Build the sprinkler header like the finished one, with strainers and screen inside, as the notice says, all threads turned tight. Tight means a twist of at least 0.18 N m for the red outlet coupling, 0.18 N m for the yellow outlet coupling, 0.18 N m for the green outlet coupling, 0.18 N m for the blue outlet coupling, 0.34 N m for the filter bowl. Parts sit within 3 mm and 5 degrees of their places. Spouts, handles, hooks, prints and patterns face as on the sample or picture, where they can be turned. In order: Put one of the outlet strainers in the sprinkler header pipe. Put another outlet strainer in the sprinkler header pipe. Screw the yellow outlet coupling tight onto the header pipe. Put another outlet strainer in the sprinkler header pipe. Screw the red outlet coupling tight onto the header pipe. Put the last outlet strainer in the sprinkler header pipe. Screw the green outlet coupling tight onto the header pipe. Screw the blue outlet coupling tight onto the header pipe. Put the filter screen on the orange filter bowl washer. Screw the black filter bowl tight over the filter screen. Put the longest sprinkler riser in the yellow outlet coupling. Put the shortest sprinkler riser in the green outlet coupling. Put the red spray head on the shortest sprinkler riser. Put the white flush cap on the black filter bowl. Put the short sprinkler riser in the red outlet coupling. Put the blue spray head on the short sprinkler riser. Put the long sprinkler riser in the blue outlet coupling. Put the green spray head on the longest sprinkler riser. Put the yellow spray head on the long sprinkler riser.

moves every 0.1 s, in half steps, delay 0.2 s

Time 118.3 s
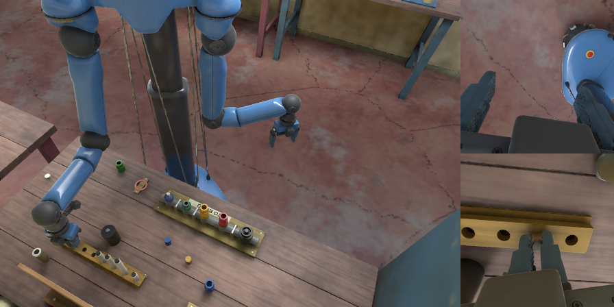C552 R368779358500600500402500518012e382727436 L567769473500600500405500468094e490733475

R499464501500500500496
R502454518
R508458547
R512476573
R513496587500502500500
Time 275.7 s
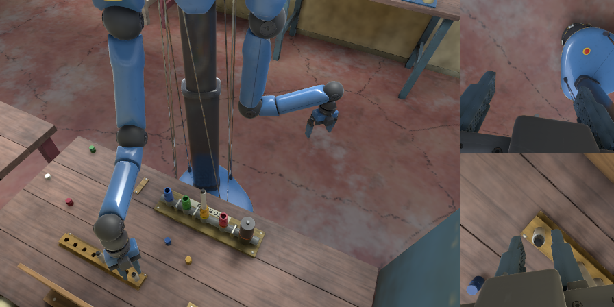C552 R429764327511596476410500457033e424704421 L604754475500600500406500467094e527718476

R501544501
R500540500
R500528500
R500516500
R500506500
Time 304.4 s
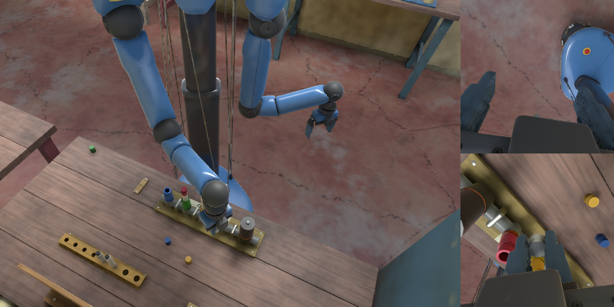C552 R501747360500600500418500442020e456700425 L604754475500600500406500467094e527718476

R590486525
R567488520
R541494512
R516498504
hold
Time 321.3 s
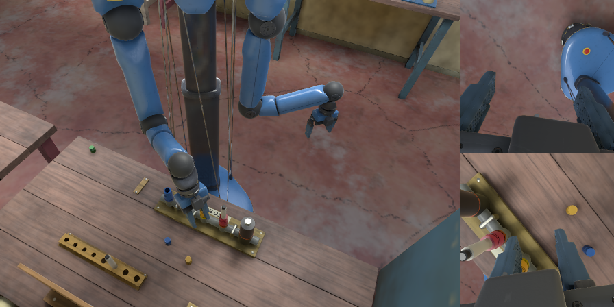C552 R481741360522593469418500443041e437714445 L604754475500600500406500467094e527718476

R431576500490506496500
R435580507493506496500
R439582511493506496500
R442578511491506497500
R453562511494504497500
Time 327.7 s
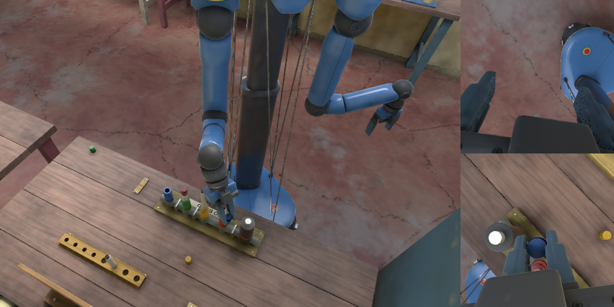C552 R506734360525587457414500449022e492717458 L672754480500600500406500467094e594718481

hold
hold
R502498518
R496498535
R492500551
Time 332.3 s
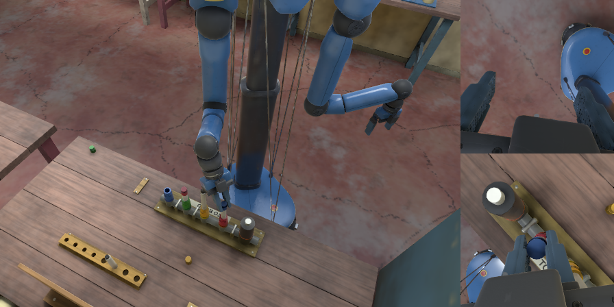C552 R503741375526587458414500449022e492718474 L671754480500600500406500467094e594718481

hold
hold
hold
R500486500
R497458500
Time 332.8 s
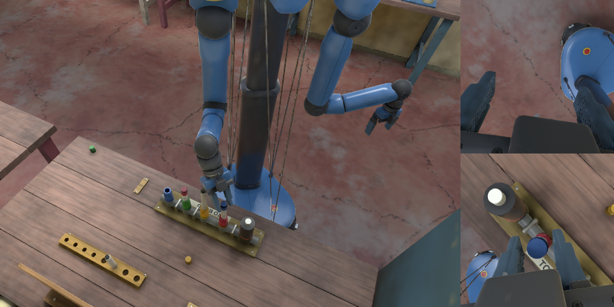C552 R503740375526587457414500449036e492718474 L671754480500600500406500467094e594718481

R476450490501508501500
R440466475501520501500
R413488463500528500500
R400508459500532500500
R398518459501534501500
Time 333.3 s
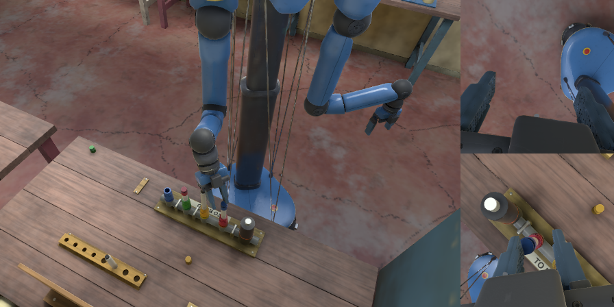C552 R496732372522587456411500455036e492718468 L671754480500600500406500467094e594718481

R396520458501536501500
R398522459501534501500
R399524461501534501500
R398526462501534501500
R396526461501534501500
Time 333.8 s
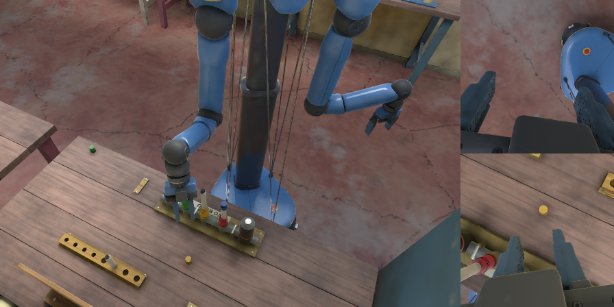C552 R468736361508587452401501485036e487717458 L671754480500600500406500467094e594718481

R398526459500534500500
R399526461500534500500
R398528462501536501500
R398526462501536501500
R399526461501534501500
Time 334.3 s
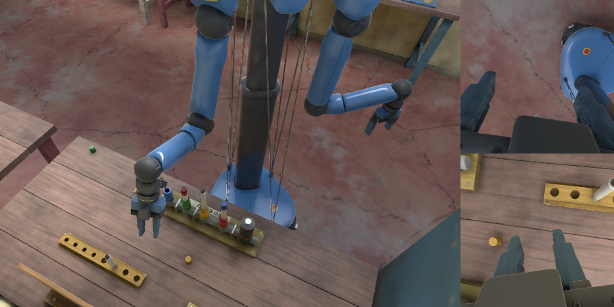C552 R440743350493588453402501518036e479713446 L671754480500600500406500467094e594718481

R402526461501532501500
R412522467499530501500
R433516474499524501500
R459510485500514500500
R486504495
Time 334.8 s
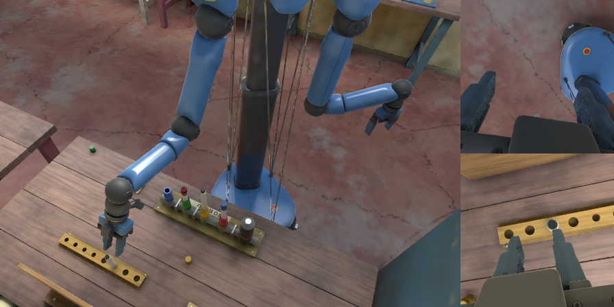C552 R412750339478588459412501548036e467704432 L671754480500600500406500467094e594718481

hold
hold
R500498500
hold
R499500499
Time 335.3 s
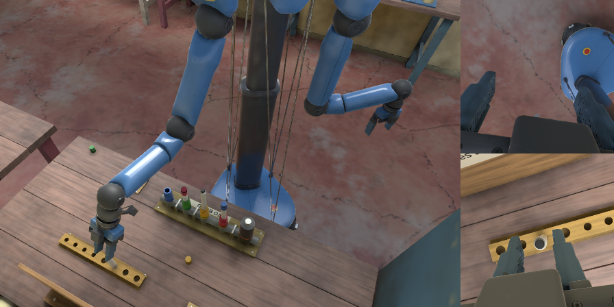C552 R407751338476588460415501553036e464701428 L671754480500600500406500467094e594718481

R499502496
hold
hold
hold
R501518504501502501497
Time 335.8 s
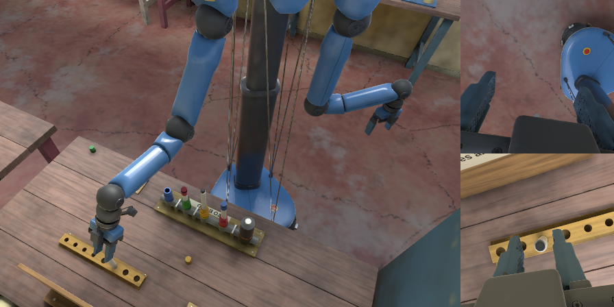C552 R407752337476588460415501553036e464701428 L671754480500600500406500467094e594718481

R503536506
R503544503
R500544500
R500536500
R500524500
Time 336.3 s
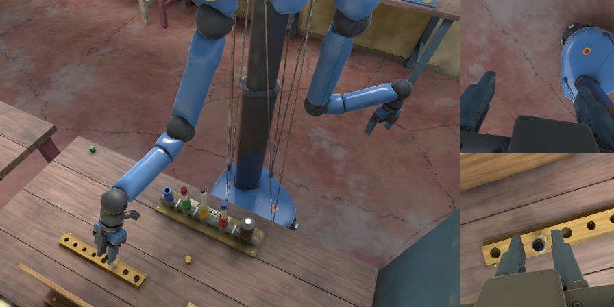C552 R407760338475589461416500554033e464701428 L671754480500600500406500467094e594718481

hold
R500502500
hold
hold
hold
hold
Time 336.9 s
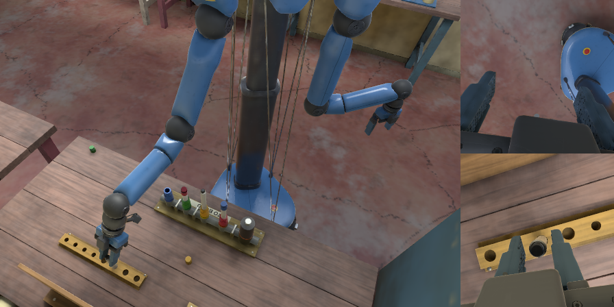C552 R407764337475588461416500554033e464701428 L671754480500600500406500467094e594718481

R500500503
hold
R501498501
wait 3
R500500500500500500467
hold
hold
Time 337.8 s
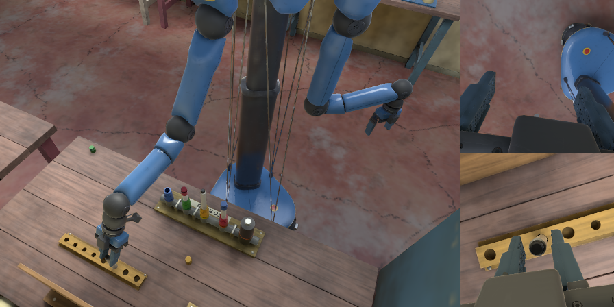C552 R407764338475589461416500554033e464701428 L671754480500600500406500467094e594718481

hold
hold
hold
R500490500
R500476500
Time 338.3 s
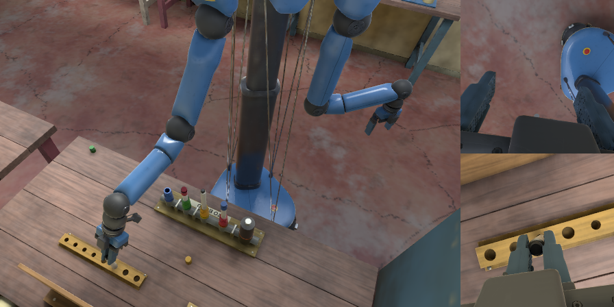C552 R407764338475589461416500554017e464701428 L671754480500600500406500467094e594718481

R503464506
R510456515500502500500
R513462521500504500500
R515476522500504500500
R512488517
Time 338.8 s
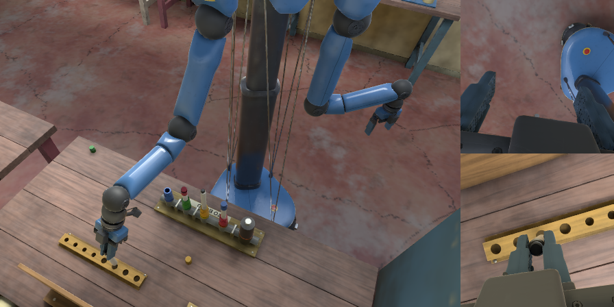C552 R409756340474588461416500554017e465703430 L671754480500600500406500467094e594718481

R504496507
hold
hold
hold
R515490522500506500500
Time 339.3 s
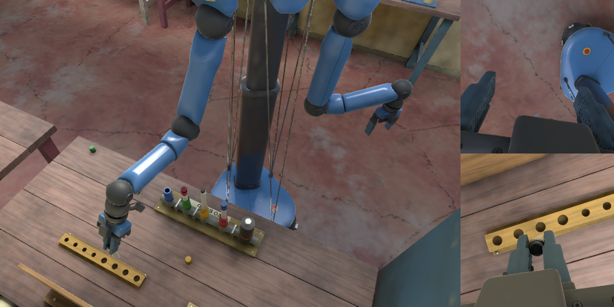C552 R411753343474588461417500556017e468705433 L671754480500600500406500467094e594718481

R529478548500510500500
R544470567499512501500
R552466581500514500500
R555464587500516500500
R555464584500516500500
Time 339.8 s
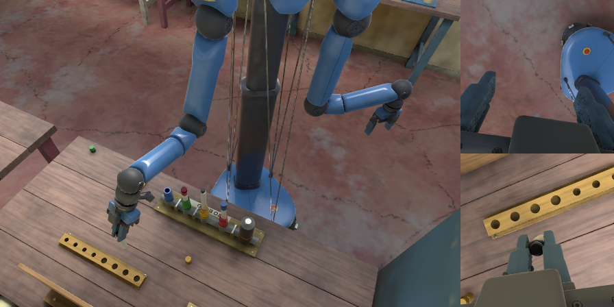C552 R418749354471588463421500562017e473710442 L671754480500600500406500467094e594718481

R555468584501516499500
R554468585501516499500
R555470587500516500500
R557472588500516500500
R557476588501516499500
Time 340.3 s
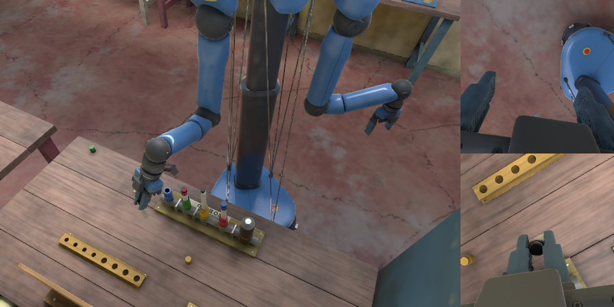C552 R433739378466588468432500573017e486717461 L671754480500600500406500467094e594718481

R555482584501516499500
R545488569500512500500
R530494549500508500500
R515500525
R504502507
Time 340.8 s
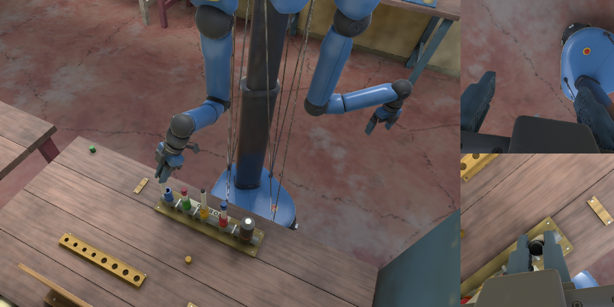C552 R447733400462588472442500581017e495718481 L671754480500600500406500467094e594718481

hold
hold
hold
R500498500500502500500
R500504500
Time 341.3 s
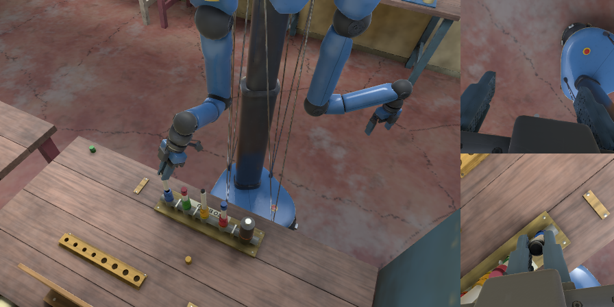C552 R448734401462588473443500582017e496717484 L671754480500600500406500467094e594718481

R503516500
R503520500
R500516500
R500516500
R500518500
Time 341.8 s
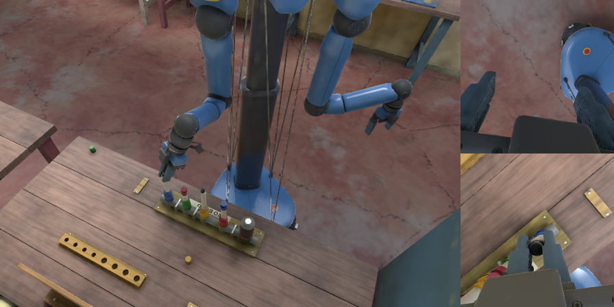C552 R449737401461588473443500582017e497717485 L671754480500600500406500467094e594718481

R500514500
hold
hold
hold
R500510500501500499500
R500520500504500496500
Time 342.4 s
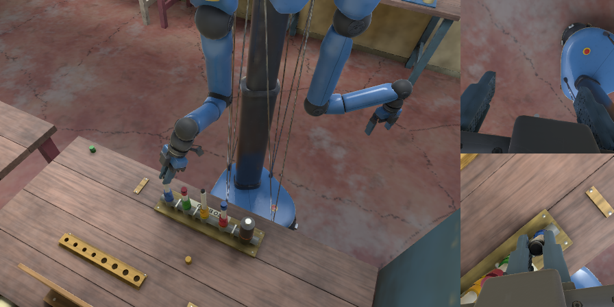C552 R449740401461588473443500582017e497717487 L671754480500600500406500467094e594718481

R501526501506500494500
R501534501506498494500
hold
R501536501507500493500
hold
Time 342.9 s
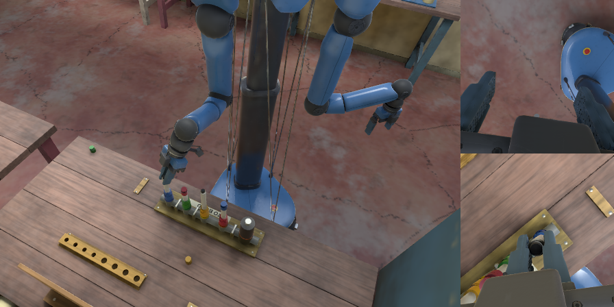C552 R448741401461588473443500582017e497717486 L672754481500600499406500467094e594718481

hold
R501516501503500497500
R501500501500500500500
R500498500
hold
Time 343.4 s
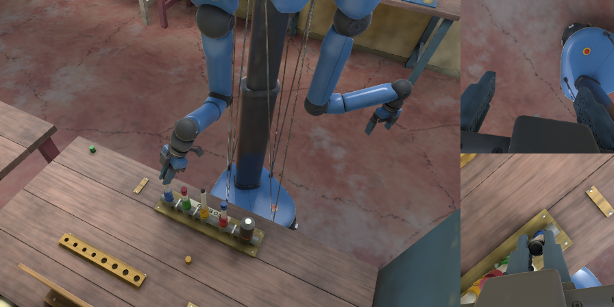C552 R448741401461588473443500582017e497717487 L671754480500600500406500467094e594718481

R501496501
hold
hold
hold
R503496500500500500524
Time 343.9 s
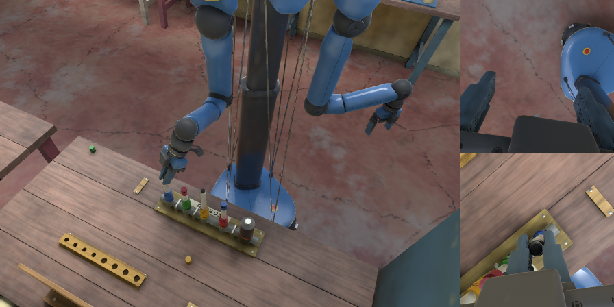C552 R448741401462588473443500582017e497717487 L671754480500600500406500467094e594718481

hold
hold
hold
hold
hold
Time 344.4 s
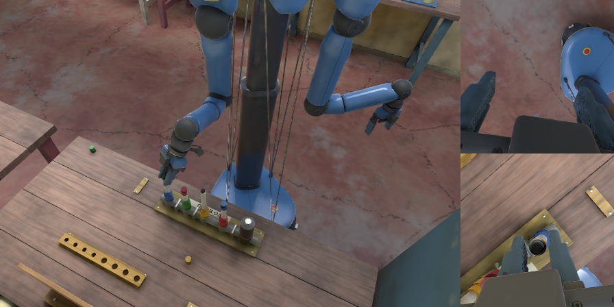C552 R449740401462588473443500582035e497717487 L671754480500600500406500467094e594718481

R497486500
R497458500
R483438503
R456434511501500501500
R428442520
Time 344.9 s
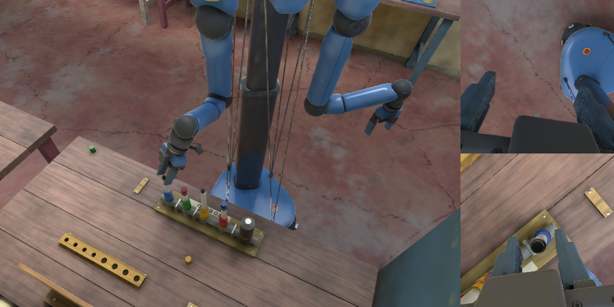C552 R448736401462588473443500582041e497717485 L671754480500600500406500467094e594718481

R408462525
R400480531499500501500
R399494538
R403506545500502503500
R409518551
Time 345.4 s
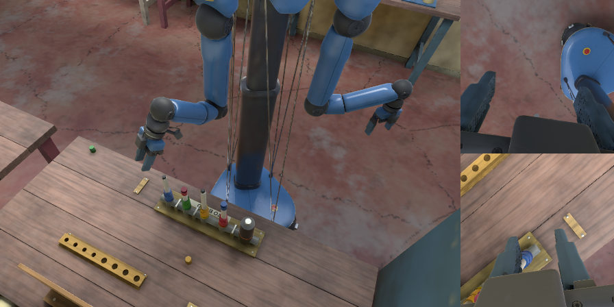C552 R428723407461588473443500582041e492718473 L671754480500600500406500467094e594718481

R416532555
R422544558
R429552559499502501500
R433556560
R436558563
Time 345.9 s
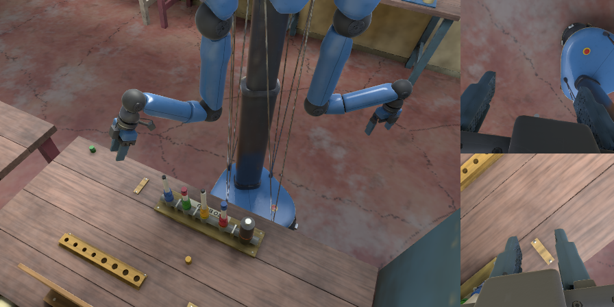C552 R403729421461588473443500582041e487718470 L671754480500600500406500467094e594718481

R436560563
R435560562
R435560562500502503500
R436560560
R435560562
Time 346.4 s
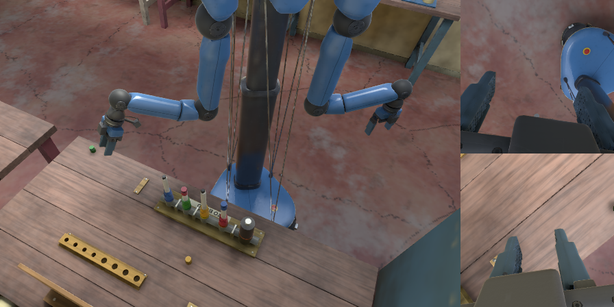C552 R385745439460587473444500583041e482717471 L671754480500600500406500467094e594718481

R435560562
R436562560
R436560560
R436560560500502503500
R444552552
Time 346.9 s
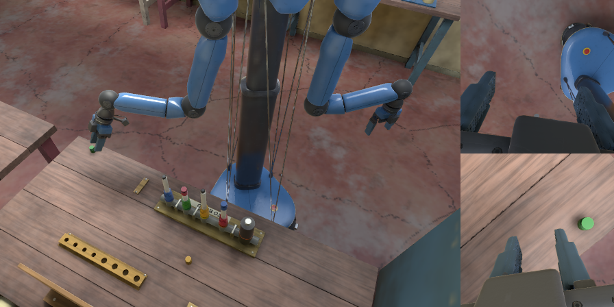C552 R364763458459587472444500583041e466714474 L671754480500600500406500467094e594718481

R458540540
R475526526
hold
R500502500
hold
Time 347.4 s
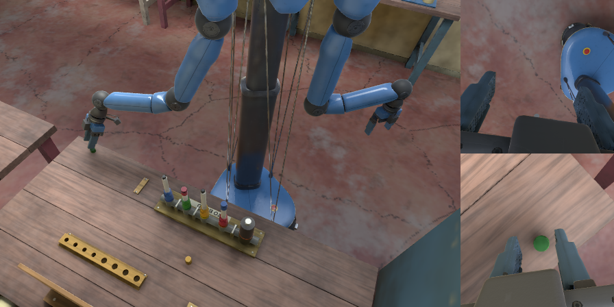C552 R353773469458586472445500583041e456710477 L671754480500600500406500467094e594718481

hold
hold
R499526499
R499550499
R500548500
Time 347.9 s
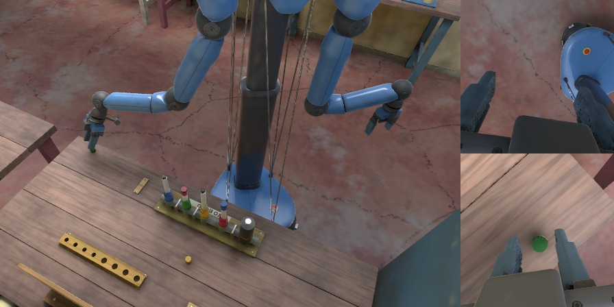C552 R353774469458586473445499584041e456710477 L671754480500600500406500467094e594718481

R500534500
R500518500
hold
hold
R501500501499500499460
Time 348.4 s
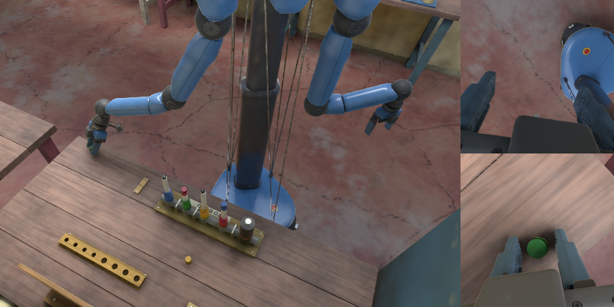C552 R352784469458586473445499584041e453709477 L671754480500600500406500467094e594718481

hold
R500500500
hold
hold
hold
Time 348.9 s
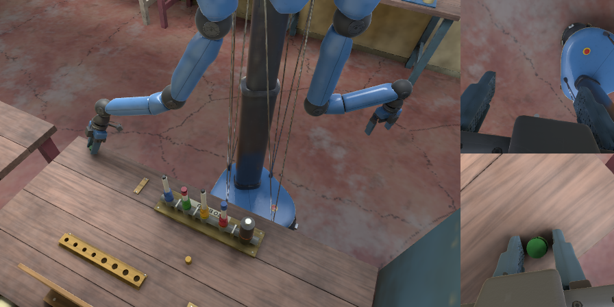C552 R352784469458587472445500584022e453709477 L671754480500600500406500467094e594718481

R500496500
R500484500
R501468499
R508458491500498500500
R517456483500496500500
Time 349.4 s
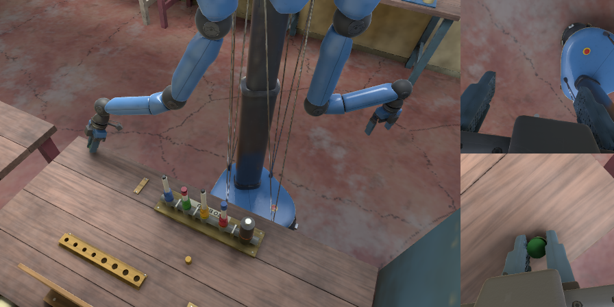C552 R352782469458587472445500584022e453709477 L671754480500600500406500467094e594718481

R518466481500496500500
R517482483500496500500
R510494490
R503498497
hold
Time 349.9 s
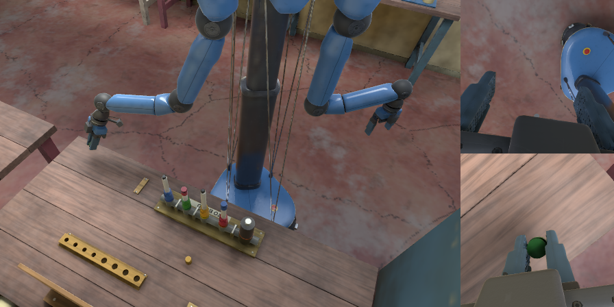C552 R357773465459587471442500582022e459712476 L671754480500600500406500467094e594718481

hold
R518490481500496500500
R539476460500490500500
R556468443500486500500
R565462430500484500500
